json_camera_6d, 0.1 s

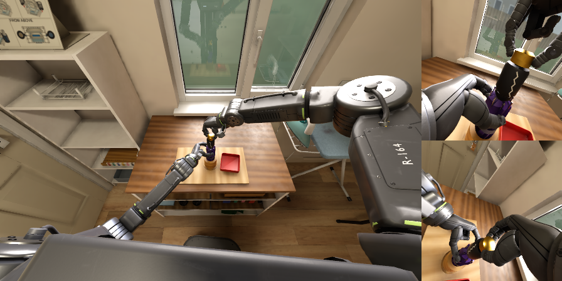R 1 -20 642, 1 62 78, -80 -47 38, 22, tips 13 22 104, 20 57 105, 5 56 105, -8 34 50, -18 33 45. L -7 45 726, 79 3 61, 40 72 -57, 40, tips 13 -10 104, 19 -63 105, 6 -64 105, -8 -36 47, -18 -35 43. Base. Head 5 52. Camera 762, 0 -61 -79
{"right": {"position": [0.001, -0.020, 0.642], "rotation": [-0.600, 0.628, -0.496, -0.800, -0.466, 0.378], "gripper": 0.022, "thumb": [0.013, 0.022, 0.104], "index": [0.020, 0.057, 0.105], "middle": [0.005, 0.056, 0.105], "ring": [-0.008, 0.034, 0.050], "little": [-0.018, 0.033, 0.045]}, "left": {"position": [-0.007, 0.045, 0.726], "rotation": [0.456, -0.692, -0.559, 0.402, 0.721, -0.565], "gripper": 0.040, "thumb": [0.013, -0.010, 0.104], "index": [0.019, -0.063, 0.105], "middle": [0.006, -0.064, 0.105], "ring": [-0.008, -0.036, 0.047], "little": [-0.018, -0.035, 0.043]}, "base": [0.000, 0.000, 0.000], "head": [0.080, 0.906]}

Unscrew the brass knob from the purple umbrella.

{"right": {"position": [0.001, -0.021, 0.642], "rotation": [-0.223, 0.765, -0.604, -0.975, -0.174, 0.140], "gripper": 0.007, "thumb": [0.014, 0.036, 0.100], "index": [0.019, 0.050, 0.103], "middle": [0.005, 0.049, 0.102], "ring": [-0.008, 0.034, 0.049], "little": [-0.017, 0.033, 0.044]}, "left": {"position": [-0.007, 0.045, 0.726], "rotation": [0.457, -0.692, -0.559, 0.401, 0.721, -0.565], "gripper": 0.026, "thumb": [0.016, -0.039, 0.097], "index": [0.018, -0.048, 0.102], "middle": [0.005, -0.051, 0.101], "ring": [-0.008, -0.035, 0.048], "little": [-0.018, -0.035, 0.043]}, "base": [0.000, 0.000, 0.000], "head": [0.079, 0.906]}
